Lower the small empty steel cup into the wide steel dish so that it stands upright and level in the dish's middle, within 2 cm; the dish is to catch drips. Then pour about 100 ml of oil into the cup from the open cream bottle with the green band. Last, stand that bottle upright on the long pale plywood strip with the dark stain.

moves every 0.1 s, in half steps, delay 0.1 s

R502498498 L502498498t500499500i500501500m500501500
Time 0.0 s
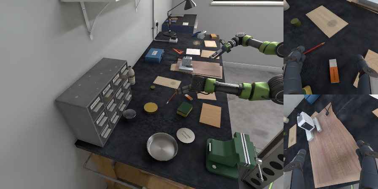C541 R645649536433573513557539572126t500425646i512574647m488574647e721601462 L569662442469574560593513533126t500575645i512426647m488426647e647604368

L496496496500498500500t500491500i500509500m500509500
L490494492500494498500t500488500i500512500m500512500
L474486481500488498500t500489500i500511500m500511500
L457478473500480496500t500489500i500511500m500511500
L435468460498472494500t500497500i500500499m500500499
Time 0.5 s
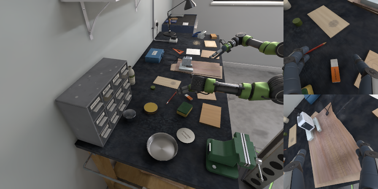C541 R645649536433573513557539572126t500425646i512574647m488574647e721601462 L567662441468574559593512536109t500564646i512438647m488438647e647604368

L415458450498464490500t500489501i500508501m500508501
L401452442498458490500t500497500i500503500m500503500
L394448435498454488500t500497499i500504500m500504500
L390448435498452488500t500498500i500502500m500502500
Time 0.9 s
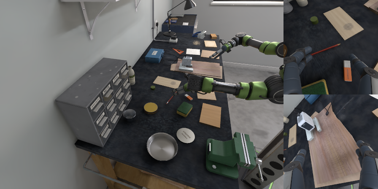C541 R645649536433573513557539572126t500425646i512574647m488574647e721601462 L553655433460576551584508553092t500555646i512445647m488445647e642603369

L390446433498452488500t500483499i500513500m500513500
L388446433498452488500t500499500i500500499m500500499
L390446433496450488500t500492500i500508500m500508500
L388446433496450488500t500508500i500495500m500495500
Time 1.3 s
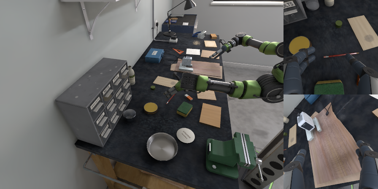C541 R645649536433573513557539572126t500425646i512574647m488574647e721601462 L535647422454580539568503573079t500547646i512451647m488451647e632602370

L390444435496450488500
L388444435498452490500
L388444433498452490500
L388446433498452490500
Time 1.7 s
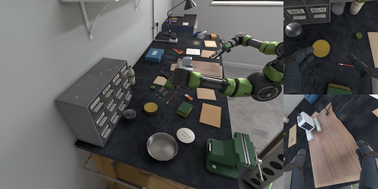C541 R645649536433573513557539572126t500425646i512574647m488574647e721601462 L519640413451583527549501587087t500553646i512448647m488448647e623600371

L390444433498450488500
L390446435498450488500
L392446435496452488500
L399450441496456490500
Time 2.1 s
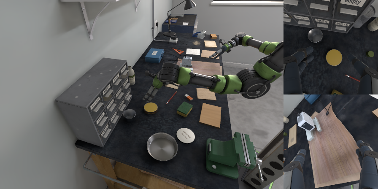C541 R645649536433573513557539572126t500425646i512574647m488574647e722601462 L499631401452587511521499598089t500553646i512447647m488447647e606593370

L411454448498462492500
L431464458498470494500
L451472469498478496500
L472482481498486498500
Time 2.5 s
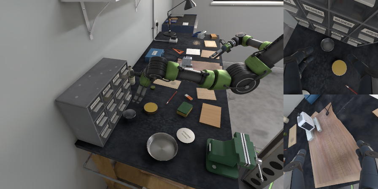C541 R645649536433574513557539572126t500425646i512574647m488574647e722601462 L486625394455589502503499600089t500553646i512447647m488447647e596588370

hold
hold
hold
L502496500
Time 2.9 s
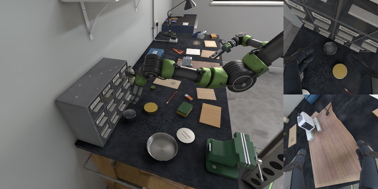C541 R645649536433574513557539572126t500425646i512574647m488574647e722602462 L482623391456590498496500600089t500553646i512447647m488447647e593586370

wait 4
L506496500
hold
hold
hold
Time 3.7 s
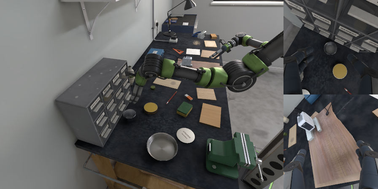C541 R645649536433574513557539572126t500425646i512574647m488574647e722601462 L483623392456590498496500600089t500553646i512447647m488447647e593586370

hold
L502500498
R502498500e500506502 L502504498e498506500
Re500516500 L502512498e498514500
Re500526500 L504522500e498524500
Re500534498 L504530500e498532500
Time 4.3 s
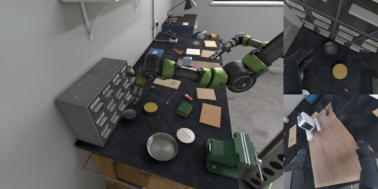C541 R645649536433574513557539572126t500425646i512574647m488574647e722603462 L483624391456590498496500600089t500553646i512447647m488447647e593588370

Re500542498 L504538500e498540500
Re500548498 L502544500e498546500
Re500552500 L502548500e498550500
Re500554500 L502552500e498552500
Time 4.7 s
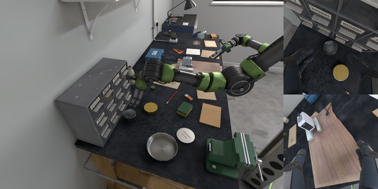C541 R645649536433574513557539572126t500425646i512574647m488574647e722610461 L483631391456590498496500600089t500553646i512447647m488447647e593594370

Re500554502 L502552500e498554500
Re498556504 L504552500e498554500
Re498554504 L504550500e498554500
Re498550506 L504546498e498550500
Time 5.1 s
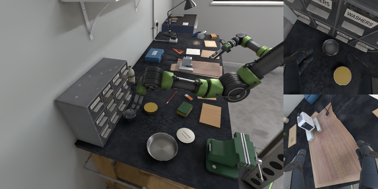C541 R645649536433574513557539572126t500425646i512574647m488574647e722617461 L483638392456590498496500600089t500553646i512447647m488447647e593601370

Re498544506 L502542498e498542500
Re498536506 L502534498e498534500
R502500498 L502526500e498526500
L502516500e498516500
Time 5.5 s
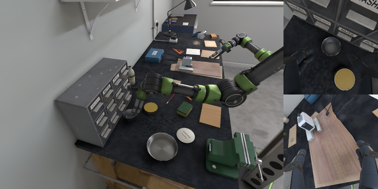C541 R645649536433574513557539572126t500425646i512574647m488574647e722625462 L483646391456590498496500600089t500553646i512447647m488447647e593610370

hold
hold
hold
L500508500
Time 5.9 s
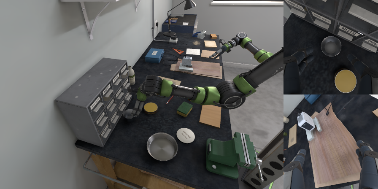C541 R645649536433573513557539572126t500425646i512574647m488574647e722626462 L483648391456590498496500600089t500553646i512447647m488447647e593611370

L494518500
L484536500
L476552499
L472562499
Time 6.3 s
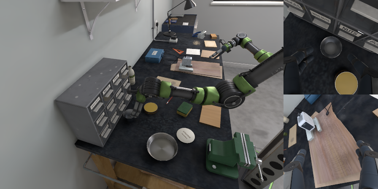C541 R645649536433573513557539572126t500425646i512574647m488574647e722626462 L480652392456590498496500600089t500553646i512447647m488447647e592609370

L472564499t500497500i500503500m500503500
L474556499t500496500i500504500m500504500
L480546499
R504500500 L486532500t500496500i500504500m500504500
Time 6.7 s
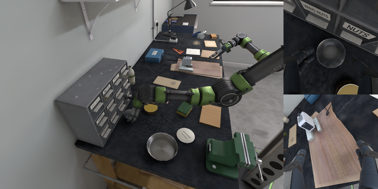C541 R645649536433573513557539572126t500425646i512574647m488574647e722626462 L476662392456590498496500600082t500550646i512451647m488451647e587606370

L492522500t500500499i500500499m500500499
Lt500496500i500503500m500503500
Lt500498500
Lt500496500i500503500m500503500
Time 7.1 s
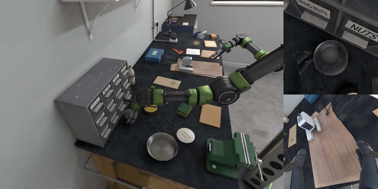C541 R645649536433573513557539572126t500425646i512574647m488574647e722626462 L474665392456590498496500600077t500547646i512453647m488453647e585604370

Lt500497500i500503500m500503500
Lt500495500i500505500m500505500
Lt500495500i500505500m500505500
Lt500495500i500505500m500505500
Lt500495500i500505500m500505500
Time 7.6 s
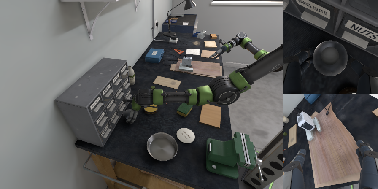C541 R645649536433573513557539572126t500425646i512574647m488574647e722626462 L474665392456590498496500600065t500541646i512459647m488459647e585604370

Lt500499500i500501500m500501500
Lt500496500i500503500m500503500
Lt500491499i500506499m500506499
Lt500488498i500509499m500509499
hold
Lt500488498i500510499m500510499
hold
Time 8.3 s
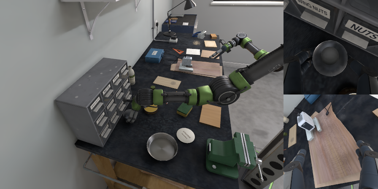C541 R645649536433573513557539572126t500425646i512574647m488574647e722626462 L474665392456590498496500600062t500539645i512460647m488460647e585604370

hold
L502488500
L502474498
L504450498
L508430494
L518422480500498500500
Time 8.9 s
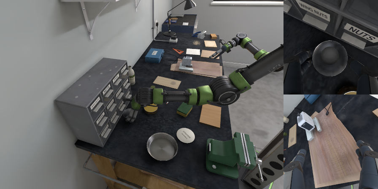C541 R645649536433573513557539572126t500425646i512574647m488574647e722626462 L474661391456590498496500600062t500539645i512460647m488460647e586605370

L533424463500496500500
L554444439500494500500
L574464418500492500500
L587482400500490500500
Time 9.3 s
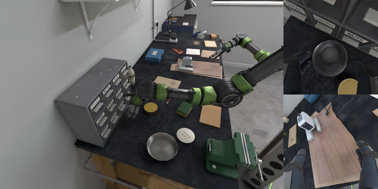C541 R645649536433573513557539572126t500425646i512574647m488574647e722626462 L479650385456590497494500600062t500539645i512460647m488460647e593610367

L595490392500490500500
L599496388500490500500
L599498388500490498500
L599498388500490498500
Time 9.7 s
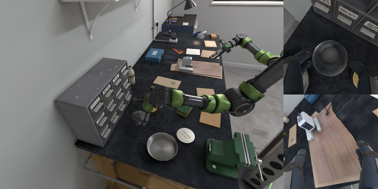C541 R645649536433573513557539572126t500425646i512574647m488574647e722626462 L494649369456590495489500599062t500539645i512460647m488460647e606618362

L599498388500490498500
L597502390500490500500
L591508398500490500500
L574516416498490500500
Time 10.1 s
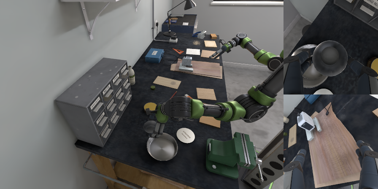C541 R645649536433573513557539572126t500425646i512574647m488574647e722626462 L509649351457590493484499599062t500539645i512460647m488460647e618623358

L558524435
L537526459
L521524479
L508516490
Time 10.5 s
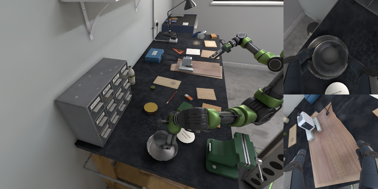C541 R645649536433573513557539572126t500425646i512574647m488574647e721626462 L517653341457590491480500598062t500539645i512460647m488460647e623625358

hold
L502502498
hold
hold
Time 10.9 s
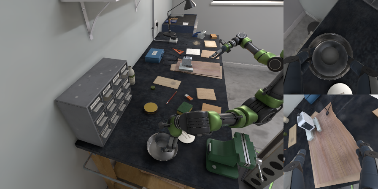C541 R645649536433573513557539572126t500425646i512574647m488574647e721626462 L518655340457590491480500598062t500539645i512460647m488460647e624625358

L502504500
L502510500
L500520500
L500528500
L500528498
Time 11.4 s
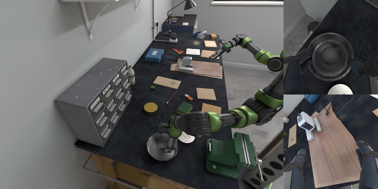C541 R645649536433573513557539572126t500425646i512574647m488574647e722626462 L517657340457590491480500598062t500539645i512460647m488460647e624625358

L500526498
L502518498
L502512500
L502506500
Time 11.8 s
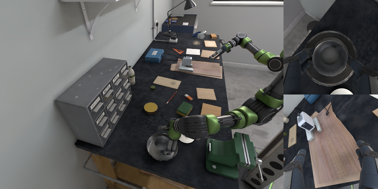C541 R645649536433573513557539572126t500425646i512574647m488574647e722626462 L517661340457590491480500598062t500539645i512460647m488460647e624625358

hold
hold
hold
Lt500492499i500508499m500508499
